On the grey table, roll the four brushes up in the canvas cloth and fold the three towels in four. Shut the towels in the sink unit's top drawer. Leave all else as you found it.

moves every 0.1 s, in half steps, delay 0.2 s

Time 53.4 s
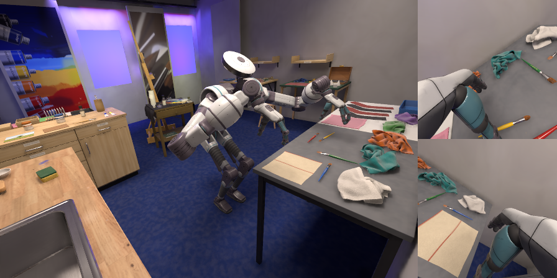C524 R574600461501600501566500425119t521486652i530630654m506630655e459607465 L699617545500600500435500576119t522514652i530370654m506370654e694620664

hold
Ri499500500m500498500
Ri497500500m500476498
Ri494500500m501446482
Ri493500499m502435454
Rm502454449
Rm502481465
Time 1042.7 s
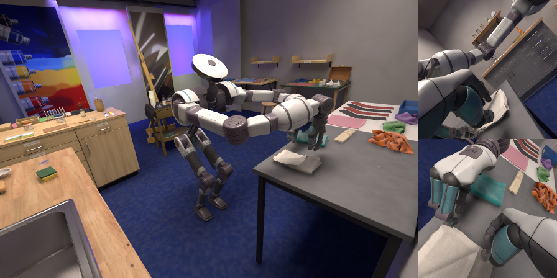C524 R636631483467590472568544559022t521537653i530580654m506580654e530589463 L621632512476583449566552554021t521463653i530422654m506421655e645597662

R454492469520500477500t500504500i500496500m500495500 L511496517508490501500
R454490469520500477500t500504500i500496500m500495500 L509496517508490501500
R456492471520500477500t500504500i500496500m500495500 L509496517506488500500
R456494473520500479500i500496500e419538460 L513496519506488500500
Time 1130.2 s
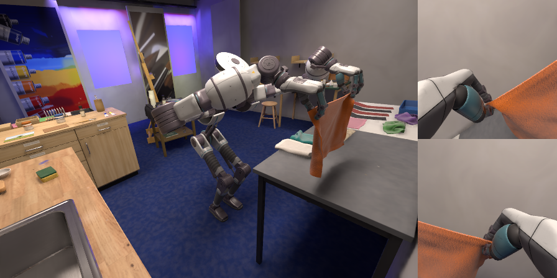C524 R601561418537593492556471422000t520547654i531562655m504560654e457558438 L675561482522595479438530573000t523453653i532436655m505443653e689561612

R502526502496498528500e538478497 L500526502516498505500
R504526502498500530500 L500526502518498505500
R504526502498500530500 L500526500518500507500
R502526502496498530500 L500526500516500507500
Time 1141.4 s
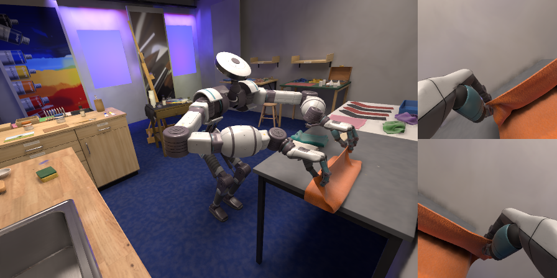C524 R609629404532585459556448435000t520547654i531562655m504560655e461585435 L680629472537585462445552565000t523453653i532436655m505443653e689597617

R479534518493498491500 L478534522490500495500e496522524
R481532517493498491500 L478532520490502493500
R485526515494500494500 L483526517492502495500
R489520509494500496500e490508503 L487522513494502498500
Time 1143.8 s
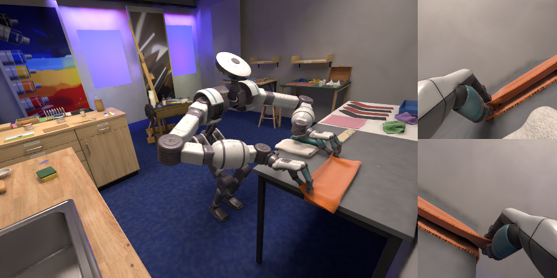C524 R600644412541577451550436442000t520547654i531562655m504560655e451597438 L671644482541577451450564558000t522453653i532436655m505443653e687610628

Rt501492499i499515500m501518501 Lt502509500i503485501m501486501
Rt502489500i500518501m500516501 Lt501512501i501486500m500483502
Rt502487500i500515499m500511500 Lt501511501i501490499m500488501
Rt500495500i500505499m500503499 Lt500505500i500498499m500494500
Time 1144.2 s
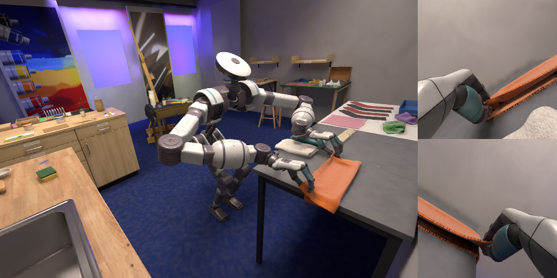C524 R600644412541577451550436442008t521544653i530572655m506574655e451597438 L671644482541577451450564558008t521456652i529426655m506430654e687610628

Ri500499499 Lm500499500
Rm500499500 Lt500503501
Rt500501500
hold
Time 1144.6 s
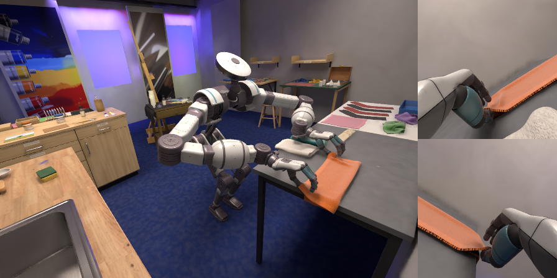C524 R600644412542577451550436442023t521536653i530579654m506579654e451597439 L671644482541577451450564558021t522462653i530421655m506421654e687610628

Lt500503501
hold
Lt500504501
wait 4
R494496506502500500500 L496498506502500500500t499505501e502490502
R487492513504500502500 L489494513504500502500
R485490517504500504500 L487490517504500502500
R485490519504500504500 L485490517504500504500
R485490517504500502500 L487490515t500502500
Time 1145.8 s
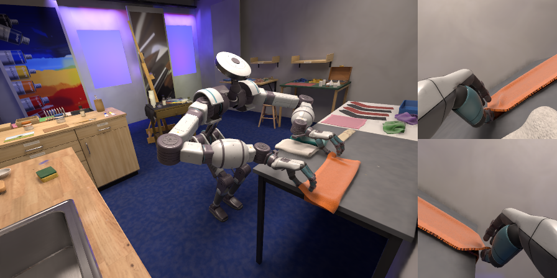C524 R599643414541578452550437441021t521537653i530579654m506579654e450596439 L670643483541578452450563559022t521464654i530421655m506421654e687608628

R485490515504500502500 L489490513504500502500t500498499
R491482509508500507500 L495482508508500505500t501497499
R496470502509500509500e496472498 L500472500509500509500
R496464498511500509500e496468498 L504470496511500511500t500498500
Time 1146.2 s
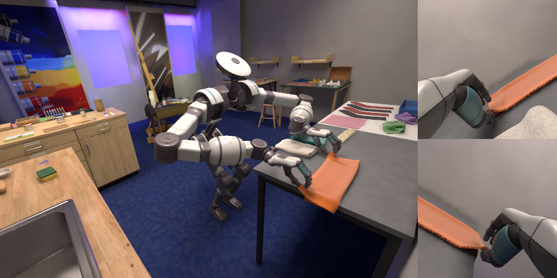C524 R596641418539580455552440439021t521537653i530579654m506579654e447594440 L666641487539580454448560561024t521465654i530421655m506421654e687606630

R496466498511500511500e498466496 L502472496511500511500
R496466498511500511500 L502470496511500509500e507468488
R496468500509500509500 L502470498511500509500
R496478500506500504500 L502480498
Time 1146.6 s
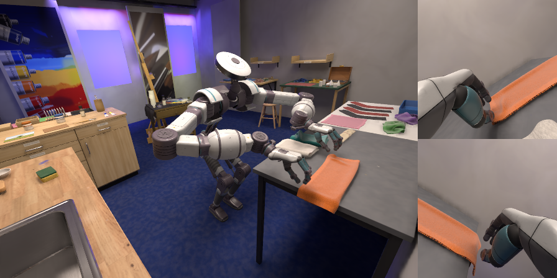C524 R595634418533586461556449435021t521537653i530579654m506579654e447587439 L667636486533586461444551565021t521463653i530421654m506421654e688601628

hold
L500500500
hold
hold
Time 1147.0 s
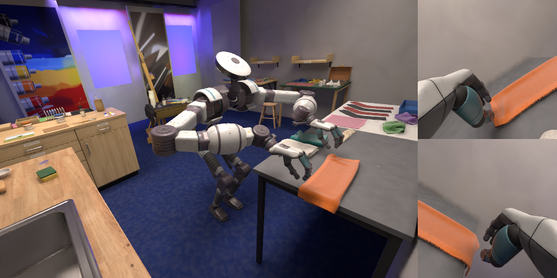C524 R594631418531588465557453433021t521537653i530579654m506579654e447585439 L667632486530588464443547567021t521463653i530421655m506421654e689598627

hold
L498498500
hold
hold
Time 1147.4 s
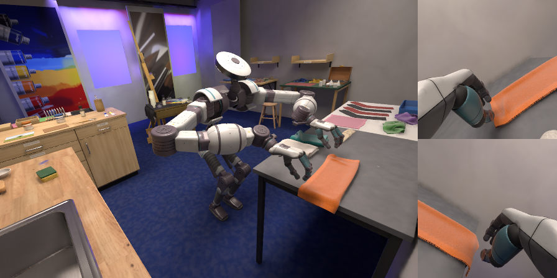C524 R594631418531588465557453433021t521537653i530579654m506579654e447585439 L667632486530588464443547567021t521463653i530421655m506421654e689598627

hold
hold
B503500500
B514500500
R502502498 B529500500
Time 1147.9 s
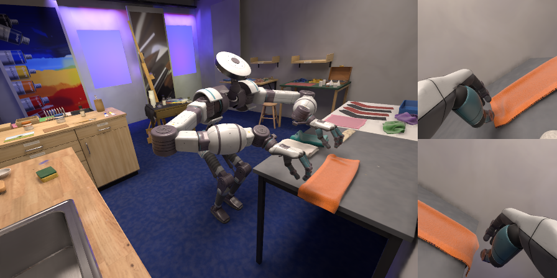C524 R594631418531588465557453433021t521537653i530579654m506579654e447585439 L667632486530588464443547567021t521463653i530421655m506421654e689598627

B542500500
R509510493502500502500 B546500500
B539500500
R498496502 B523500499
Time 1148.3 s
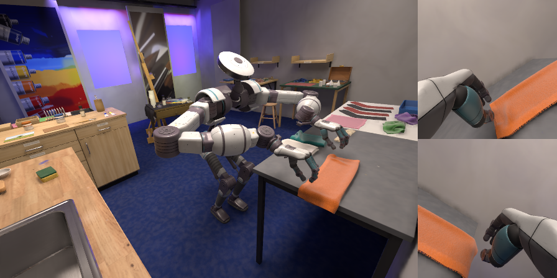C524 R600630411531588464557453433021t521537653i530579654m506579654e453585431 L673631479531588464443547567021t521463653i530421655m506421654e695598619

hold
hold
hold
hold
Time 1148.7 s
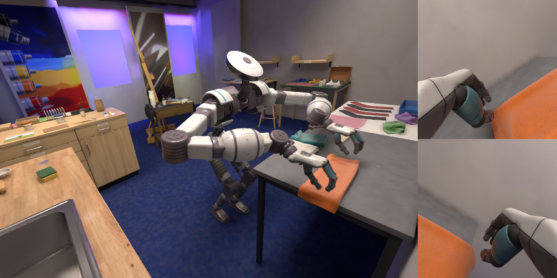C524 R608632401530589465558454432021t521537653i530579654m506579654e461585423 L681633469530589465443546567021t521463653i530421655m506421654e703598610

hold
hold
hold
hold
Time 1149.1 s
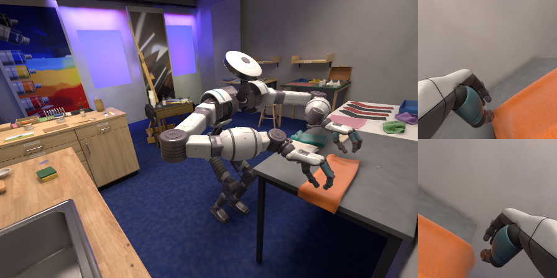C524 R607631402530589465558454433021t521537653i530579654m506579654e460585423 L680632470530588464443547567021t521463653i530421655m506421654e702598611

hold
hold
R494496494502490502500t500497500i500503500m500503500 L498502498504500504500t500502500i500499500m500498500
R489490489502478504500t500494500i500506500m500507500 L496502498508500507500t500505500i500495500m500495500
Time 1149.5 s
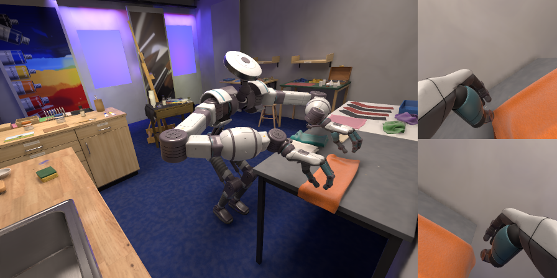C524 R607631402530589465557454433021t521537653i530579654m506579654e460585423 L680632470530588464443547567021t521463653i530421655m506421654e702598611

R483486487502472504500t500491500i500509500m500509500 L496500496511500509500t500509500i500492500m500492500
R483488487504472504500t500489500i500510500m500510500 L496502496511500509500t500510500i500490500m500490500
R485488487504472504500t500489500i500511500m500511500 L496504496511500509500t500511500i500489500m500489500
R487488485504472504500t500489500i500511500m500511500 L496504496509500509500t500511500i500489500m500489500
